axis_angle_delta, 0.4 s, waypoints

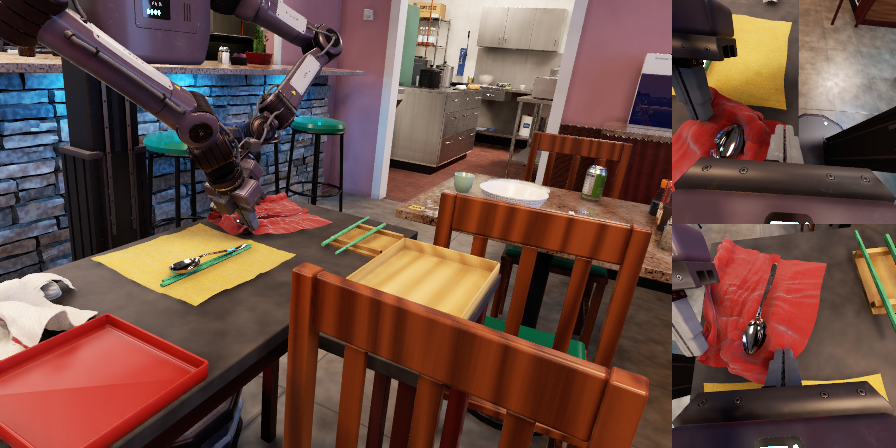R 354 11 29, 0 57 -82, 100 0 0, 2. L 231 39 34, 0 -67 -74, -100 0 0, 2. Base. Camera 987 -743 379, -47 82 -33, 85 52 8

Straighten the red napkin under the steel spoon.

right position: 2.1 1.2 0.1; gripper: 0.3
left position: -0.6 -0.1 -0.2; gripper: 0.0
base: 0.0 0.0 0.0
